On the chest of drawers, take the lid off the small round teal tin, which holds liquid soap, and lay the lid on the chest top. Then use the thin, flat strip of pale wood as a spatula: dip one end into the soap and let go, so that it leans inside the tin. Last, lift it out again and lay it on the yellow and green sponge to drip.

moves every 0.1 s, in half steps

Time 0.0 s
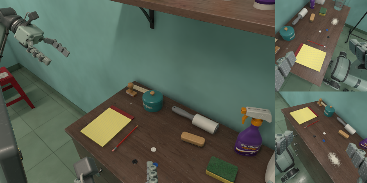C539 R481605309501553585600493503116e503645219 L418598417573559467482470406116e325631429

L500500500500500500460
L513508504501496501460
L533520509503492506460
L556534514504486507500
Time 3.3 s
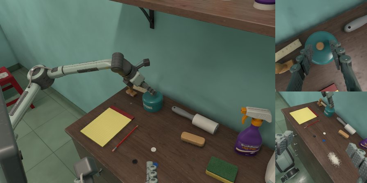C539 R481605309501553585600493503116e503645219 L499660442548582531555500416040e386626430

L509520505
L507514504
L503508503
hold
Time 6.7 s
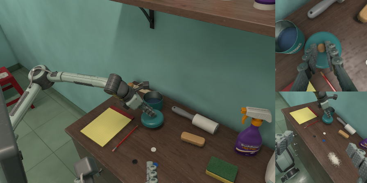C539 R481605309501553585600493503116e503645219 L498669413552582524542500409019e387626430

L500540492
L498526496499502501529
L500512500
L500504500500500500500
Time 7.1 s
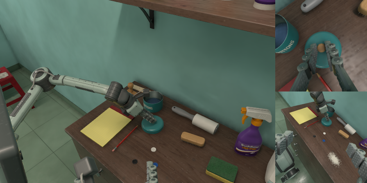C539 R481605309501553585600493503116e503645219 L498675412552582523540500408019e387629431

hold
hold
hold
hold
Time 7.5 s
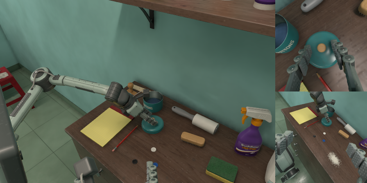C539 R481605309501553585600493503116e503645219 L498675412552582523540500408048e387629431

hold
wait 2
L494478500500504497497
L486456503500512494500
L471448516498518490500
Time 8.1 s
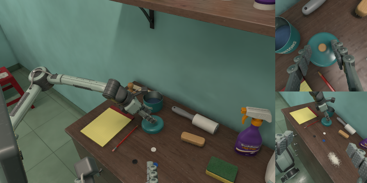C539 R481605309501553585600493503116e503645219 L497670412555581521536499407046e384629432

L459452535498524487500
L446466557500528486500
L437480572501528484500e387534520
L433488580501528484500
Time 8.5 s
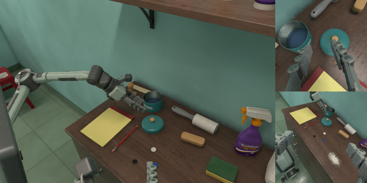C539 R481605309501553585600493503116e503645219 L485662424566574509517496402045e363634437

L432488581500530486500
L433490583500530486500
L432490584501530484500
L436492585501530484500
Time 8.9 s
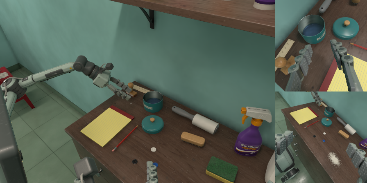C539 R481605309501553585600493503116e503645219 L470660442575566493494495400045e343644437

L440498587501528487500
L450508591503526489500
L460514594503526489500
L470520596500524489500
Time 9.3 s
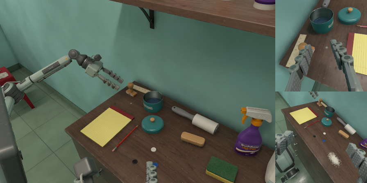C539 R481605309501553585600493503116e503645219 L458661462578558477473497404045e340651436

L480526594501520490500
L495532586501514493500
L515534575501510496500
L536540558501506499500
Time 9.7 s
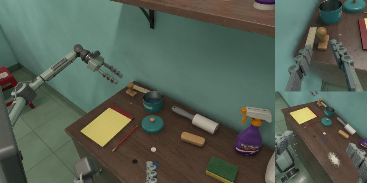C539 R481605309501553585600493502116e503645219 L456667481578553467461499408045e355654438

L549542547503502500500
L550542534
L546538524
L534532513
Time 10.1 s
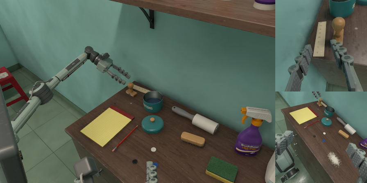C539 R481605309502553585600493502116e503645219 L466676489578552466460499408045e376654437

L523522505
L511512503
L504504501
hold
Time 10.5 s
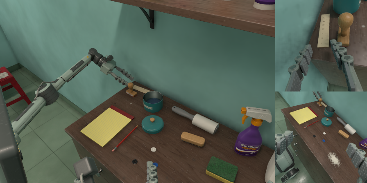C539 R481605309501553585600493503116e503645219 L469679490578553466460500408045e381654436

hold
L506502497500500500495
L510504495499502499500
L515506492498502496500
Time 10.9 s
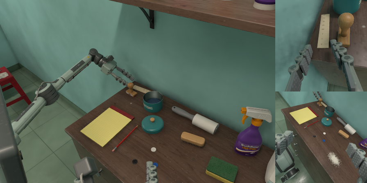C539 R481605309501553585600493503116e503645219 L470680489578552466460500408044e382654436

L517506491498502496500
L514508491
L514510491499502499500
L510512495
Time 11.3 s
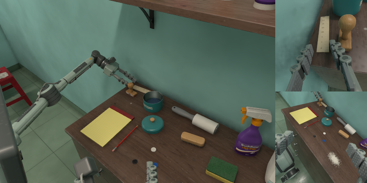C539 R481605309501553585600493503116e503645219 L473681487579550464459500409040e384655435

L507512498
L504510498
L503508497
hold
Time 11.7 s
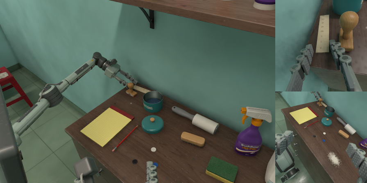C539 R481605309501553585600493503116e503645219 L475684487579550464458500409040e385656435

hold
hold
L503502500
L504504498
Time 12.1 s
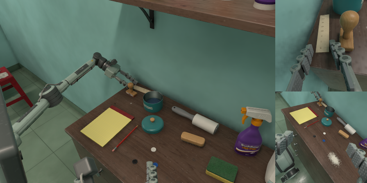C539 R481605309501553585600493503116e503645219 L475684487579550464458500409040e385656435

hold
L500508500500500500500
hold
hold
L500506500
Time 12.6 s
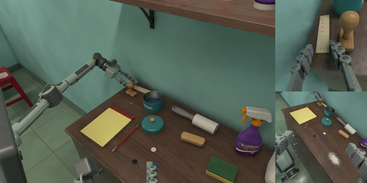C539 R481605309501553585600493503116e503645219 L475684487579550464459500409040e385657435

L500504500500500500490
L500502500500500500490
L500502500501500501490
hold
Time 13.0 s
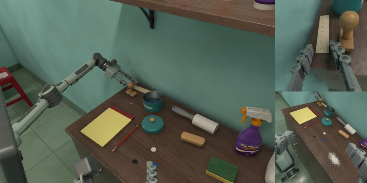C539 R481605309501553585600493503116e503645219 L475684487579550464458500409036e384657435

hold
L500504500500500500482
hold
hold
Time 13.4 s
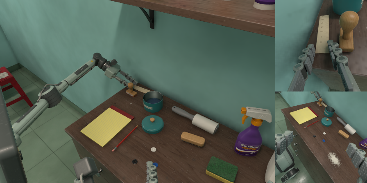C539 R481605309501553585600493503116e503645219 L475684487579550464458500409032e384657435

L500502500
L500492500
L497480500
L497466500
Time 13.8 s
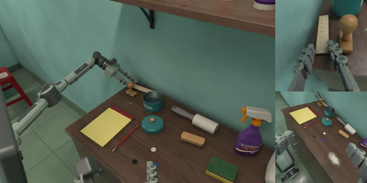C539 R481605309501553585600493503116e503645219 L475681487579550464458500409031e383656435

L497458500
L499462499
L499472499
L499484501
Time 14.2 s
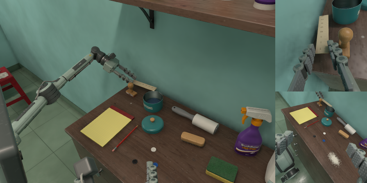C539 R481605309501553585600493503116e503645219 L474674487579550464458500409031e383652435

hold
hold
hold
L499482499
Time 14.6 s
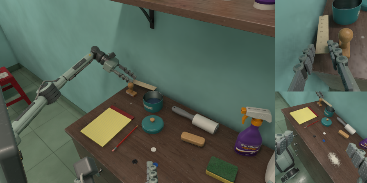C539 R481605309501553585600493503116e503645219 L474673487579550464458500409031e383652435

L496462499502498504500
L493442496504496507500
L493434493504494507500
L494436483506490511500e451464508
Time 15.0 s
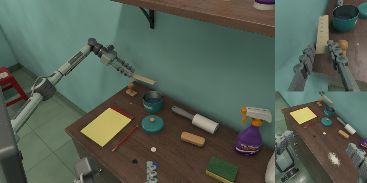C539 R481605309501553585600493503116e503645219 L473661486577555469462501407031e379647436

L494442472508486515500e437464509
L493448458509482520500e432466505
L493458449509478522500e441466502
L493466441509478525500
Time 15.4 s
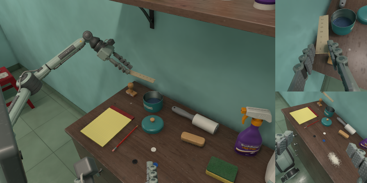C539 R481605309501553585600493503116e503645219 L471650476571569485476503403031e365639437

L493470435509480525500
L494476431509480528500
L494484428508480529500
L495488429505480530500
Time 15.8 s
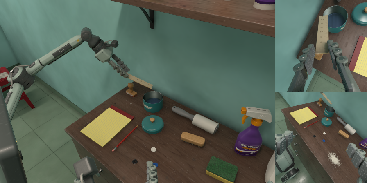C539 R481605309501553585600493503116e503645219 L470645461556583501491507401031e361629435

L495488432504482528500
L496490444503486523500
L496492458503490517500
L497496477502494510500
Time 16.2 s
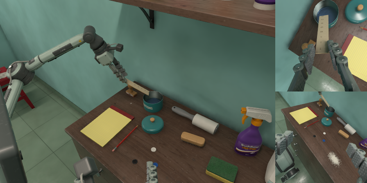C539 R481605309501553585600493503116e503645219 L469643450542590509500509400031e365621433

hold
hold
hold
L510512498
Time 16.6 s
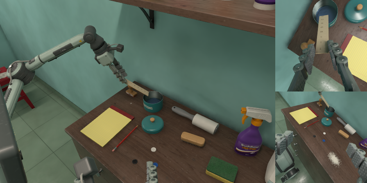C539 R481605309501553585600493503116e503645219 L469644449542591509500509400031e365620432

L521526498
L532538495
L538544495
L537544496
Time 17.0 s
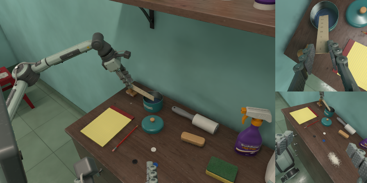C539 R481605309501553585600493503116e503645219 L476652448541591508500509400031e370623433

L534542496500500500500
L528534496
L523526497
L516518498
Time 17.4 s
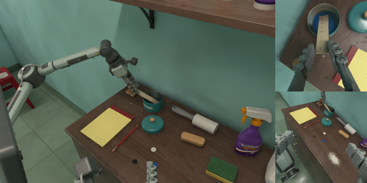C539 R481605309501553585600493503116e503645219 L482659448541591508500509400031e375626433

L511512500
L506506500
hold
L500500500
hold
L500500500500500500525
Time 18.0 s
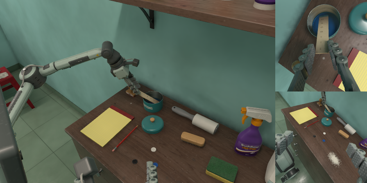C539 R481605309501553585600493503116e503645219 L483660448541591508500509400031e376626433

hold
hold
hold
hold
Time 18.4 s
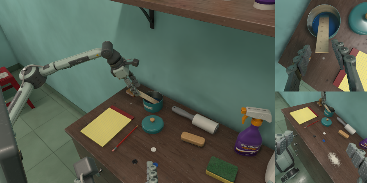C539 R481605309501553585600493503116e503645219 L483660448541591508500509400056e376626433

hold
L499500499
L490492499e490490499
L480484501
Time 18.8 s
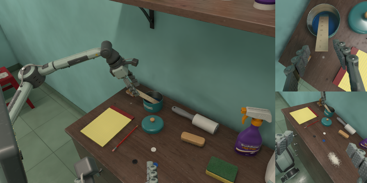C539 R481605309501553585600493503116e503645219 L482659447541591509500509400056e375625433

L475478501
L475478501
L476478499
L477482501
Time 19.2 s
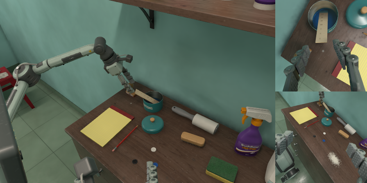C539 R481605309501553585600493503116e503645219 L476655447541591509500509400056e370624433

L486488500
hold
hold
hold
L508510500497506500494
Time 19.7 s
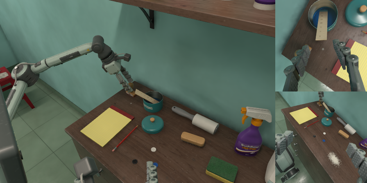C539 R481605309501553585600493503116e503645219 L475654447541591509500509400056e369623433

L517518502493510499500
L524524504491512497500
L526528502491514497489
L525528499493514499500
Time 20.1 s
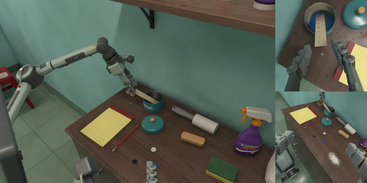C539 R481605309501553585600493503116e503645219 L480658448543590499491503400045e373627434

L521528501493512499500
L517522500496508499500
L510516501
hold
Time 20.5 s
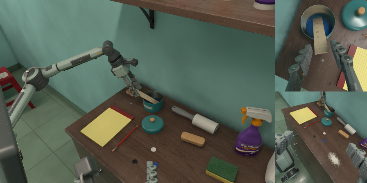C539 R481605309501553585600493503116e503645219 L483663448543590493485500401044e377630434

hold
L500500500
L500500500499500499471
hold
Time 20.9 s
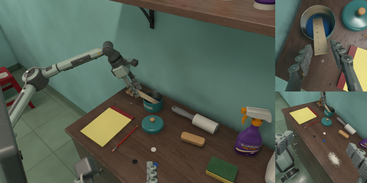C539 R481605309501553585600493503116e503645219 L483664448543590493485500401044e377631434

hold
hold
hold
hold
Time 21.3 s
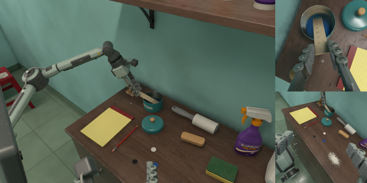C539 R481605309501553585600493503116e503645219 L483663448544590493485500401031e376631434

hold
hold
L496494502
L490484502
L484468502
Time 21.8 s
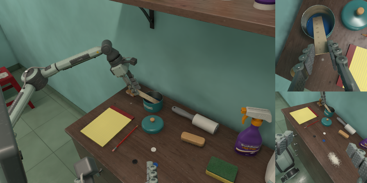C539 R481605309501553585600493503116e503645219 L482661448544590493485500401031e376630434

L477458503
L475452504
L475450504
L477456503
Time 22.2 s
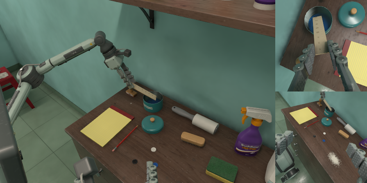C539 R481605309501553585600493503116e503645219 L476651449544590493485500401031e373626434

L480466503
L487478502
hold
L500498500
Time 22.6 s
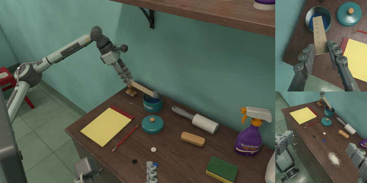C539 R481605309501553585600493503116e503645219 L474647449544590493485500401031e372624433

hold
hold
L514500483498502496500
L529502461497504492500
L544504442497506489500e504500498
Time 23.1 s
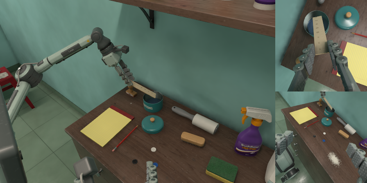C539 R481605309501553585600493503116e503645219 L477647445546588491484499401031e372625433

L552502431495508485500e511504500
L557504422494508483500e516512501
L560510419494508483500
L560516419494508483500
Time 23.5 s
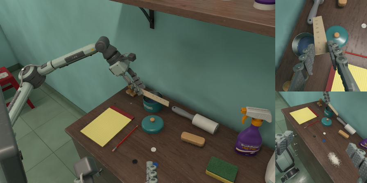C539 R481605309501553585600493503116e503645219 L490648429555582486478498403031e376627433

L559520421494508483500
L559522421494508483500
L559526421495508485500
L559528421495508485500
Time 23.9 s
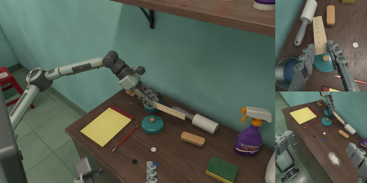C539 R481605309501553585600493503116e503645219 L503653411563574479472497404031e383631433

L559528421495506485500
L557528422492506485500e539516490
L556528421494508486500
L557528422495508485500
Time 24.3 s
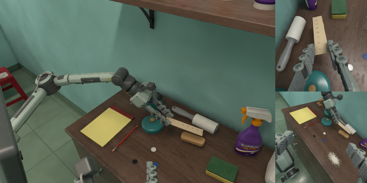C539 R481605309501553585600493503116e502645218 L516659393570566472466496406031e392635431

L559528421495506485500
L559528421495506485500
L557528422495506485500
L555530428495506487500
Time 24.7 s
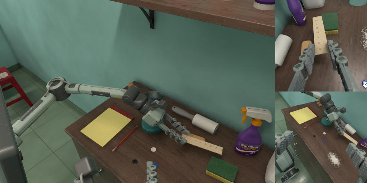C539 R481605309501553585600493503116e502645218 L528665375575557466461497408031e403641426

L549534436497504489500
L540536449497504492500
L527534462
L518528478500500497500
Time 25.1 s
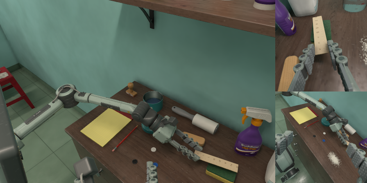C539 R481605309501553585600493502116e502645218 L537673364577551462458497409031e412646421

L508522488
L504512498
L500504500
hold
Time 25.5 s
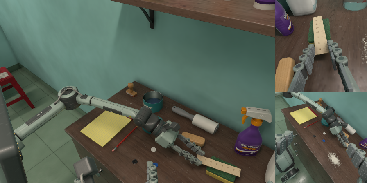C539 R481605309501553585600493503116e503645218 L539676362578551463458497409031e413647420

hold
hold
L501502501
hold
L500504500500500500525
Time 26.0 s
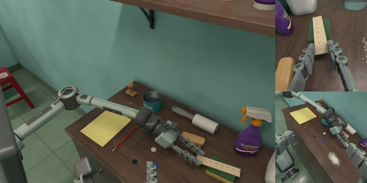C539 R481605309501553585600493503116e503645219 L539676362578551463458497409031e413647420

hold
hold
hold
hold
